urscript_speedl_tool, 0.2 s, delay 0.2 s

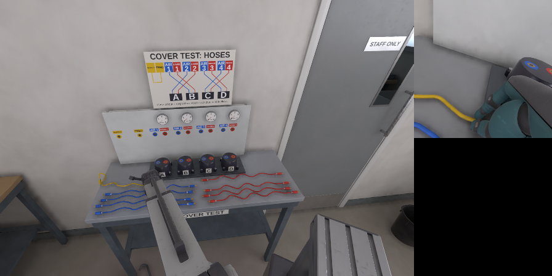R -350 831 711, -37 93 2, 2 -1 100, 0, tips 19 47 123, 22 62 123, 6 37 88, -9 32 78, -18 32 71. Base. Head -64 35. Camera 1696, 0 58 82, 100 0 0

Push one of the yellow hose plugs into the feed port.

speedl(in_tool([0.000, 0.002, -0.022, 0.00, 0.00, 0.00]), a=5)
rq_move(255)
set_thumb([0.002, 0.005, -0.002])
set_index([0.002, -0.007, -0.005])
set_middle([0.000, 0.000, 0.000])
set_ring([0.000, 0.000, 0.000])
set_little([0.000, 0.000, 0.000])
set_base([0.000, 0.000, 0.00])
set_head([0.00, 0.00])
